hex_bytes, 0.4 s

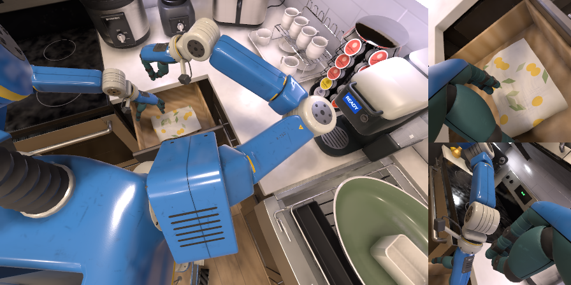R -186 450 450, -31 94 11, -90 -33 30, 0, tips 9 42 121, 21 46 124, 4 51 127. L -277 712 485, -19 97 -13, -81 -23 -54, 96, tips 15 9 124, 21 -104 125, 4 -104 126. Base. Camera 1609, 0 90 44, 100 0 0

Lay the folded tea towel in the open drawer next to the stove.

81870AB7B9748975878948166BE8127FD9428028009447FE70678C83B8F97D18F969D80274E8057FF8C88058018BE801800800800
